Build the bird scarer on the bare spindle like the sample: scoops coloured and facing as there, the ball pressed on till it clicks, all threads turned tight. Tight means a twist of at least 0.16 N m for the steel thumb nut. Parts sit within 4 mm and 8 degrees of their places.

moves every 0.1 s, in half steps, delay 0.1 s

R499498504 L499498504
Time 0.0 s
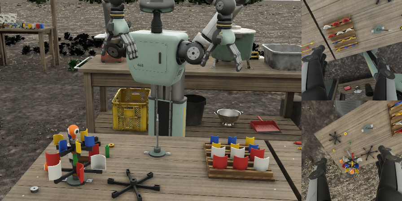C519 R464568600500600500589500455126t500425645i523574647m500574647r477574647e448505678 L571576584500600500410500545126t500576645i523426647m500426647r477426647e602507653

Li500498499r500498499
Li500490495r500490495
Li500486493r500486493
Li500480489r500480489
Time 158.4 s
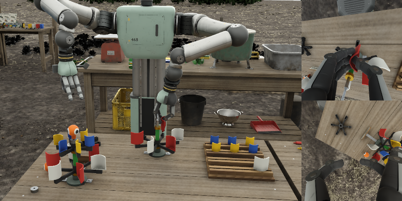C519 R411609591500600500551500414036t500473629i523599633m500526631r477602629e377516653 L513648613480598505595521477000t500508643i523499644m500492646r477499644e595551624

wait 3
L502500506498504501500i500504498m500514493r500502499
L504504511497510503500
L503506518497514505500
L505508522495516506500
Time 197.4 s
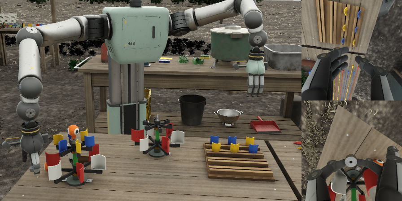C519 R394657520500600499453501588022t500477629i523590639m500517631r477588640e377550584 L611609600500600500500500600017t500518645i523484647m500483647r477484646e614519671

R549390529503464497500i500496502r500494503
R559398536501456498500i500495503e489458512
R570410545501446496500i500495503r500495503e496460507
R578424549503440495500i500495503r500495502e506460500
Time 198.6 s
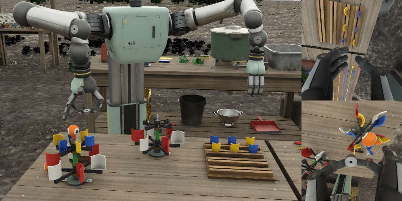C519 R444614551506600504403507475022t500478628i523581644m500517631r477579645e381524585 L611609599500600500500500600017t500518645i523484647m500483647r477484646e614519670

R601506557506450506500t500502499i500501499m500496498r500503498e597476454
R601524557505458511500i500505497r500506497e614488450
R599526564502454506500i500506497m500497498r500506497e607492461
R595518569499446498500i500506497r500506497e590492474
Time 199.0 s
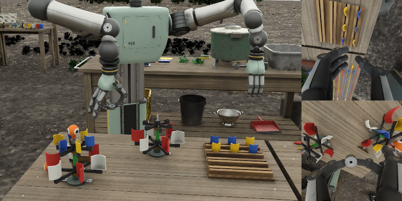C519 R463615561499600508417504444022t500477628i523582643m500517631r477582643e398520577 L611609600500600500500500600017t500518645i523484647m500483647r477484646e614519670

R589508573498440494500m500496498
R587506574498436492500i500501499m500495498
R587508574496434493500t500503499i500498501m500494497r500498501
R587512572496436493500i500495502m500493497r500496502
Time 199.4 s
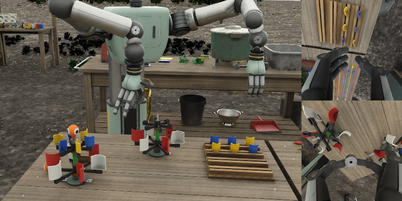C519 R483618576498600506449504414022t500477628i523587640m500517630r477587640e417518573 L611609600500600500500500600017t500518645i523484647m500483647r477484646e614519671

R586516570496438495500t500504499i500494503r500494503
R576520564494442495500i500494503m500493497r500494503e599500507
R554524546497458497500t500505498m500492497r500495503e573506507
R530526530499474496500i500497502m500493497r500496502e547512504
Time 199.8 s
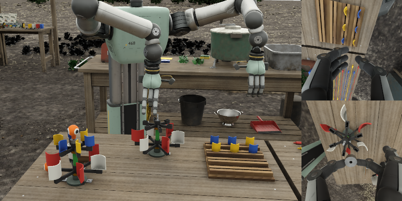C519 R502622591499600501493501400022t500477629i523581643m500517630r477582643e439518573 L611609600500600500500500600017t500518645i523484647m500483647r477484646e614519671

R510522512499488498500t500504499m500494498r500498501e521512500
R499514502t500502500i500502499m500496499r500502499e508512498
R496508499i500506497r500507497
Ri500508496m500496498r500508496
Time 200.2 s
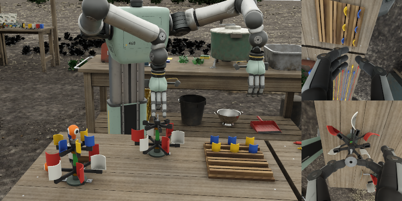C519 R506627594500600500506500400022t500477629i523579645m500517631r477579645e445520574 L611609600500600500500500600017t500518645i523484647m500483647r477484646e614519671

Rt500503499i500507496r500507496
hold
Ri500504498r500504498
hold
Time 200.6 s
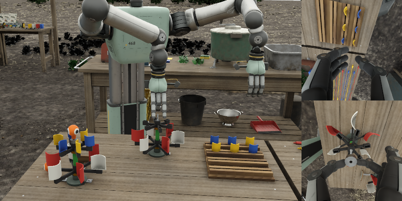C519 R506627594500600500506500400022t500477629i523587640m500517631r477587641e445521574 L611609600500600500500500600017t500518645i523484647m500483647r477484646e614519671

R494498502
R492500500r500502498
hold
Ri500501499
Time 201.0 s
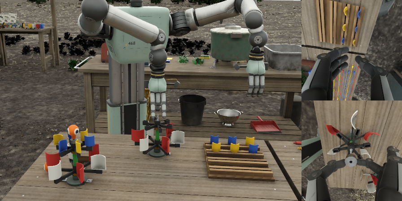C519 R506628594500600500506500400022t500477629i523590639m500517631r477590639e445521574 L611609600500600500500500600017t500518645i523484647m500483647r477484646e614519671

Rr500499500
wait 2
R496502501
R496504501
hold
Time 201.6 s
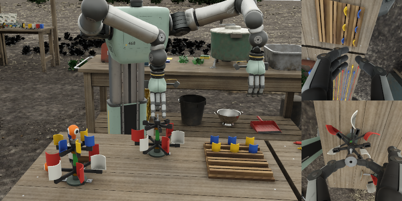C519 R506628594500600500506500400022t500477629i523591638m500517631r477589639e445521573 L611609600500600500500500600017t500518645i523484647m500483647r477484646e614519671

R498500501
hold
hold
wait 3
R499508502499500496500i500498501m500495497r500500501
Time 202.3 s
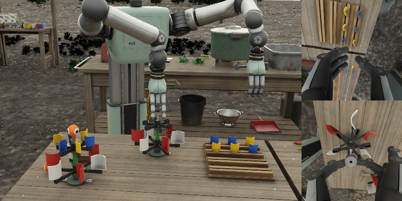C519 R506628594500600500506500400022t500477629i523591638m500517631r477589639e445521573 L611609600500600500500500600017t500518645i523484647m500483647r477484646e614519671

R501516504498500494500t500504498i500496502m500494497r500498502
R499518504498500494500i500496503r500496502
R499514502i500496502r500497502
R498512501r500497501
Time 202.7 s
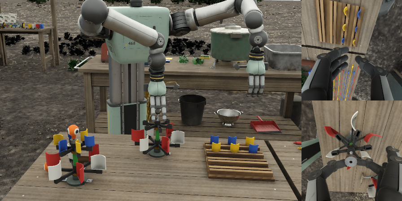C519 R506632595503600499506499400022t500477629i523588640m500517631r477587641e445523573 L611609600500600500500500600017t500518645i523484647m500483647r477484646e614519671

R498508501499500498500
R498506501
R496504501
hold
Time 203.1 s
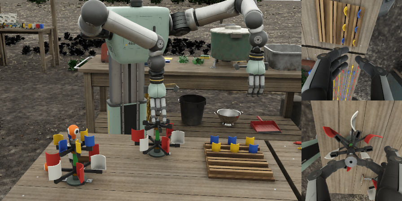C519 R507634594504600499506499400022t500478629i523585641m500517631r477585641e445525572 L611609600500600500500500600017t500518645i523484647m500483647r477484646e614519671

hold
R499500502
hold
hold
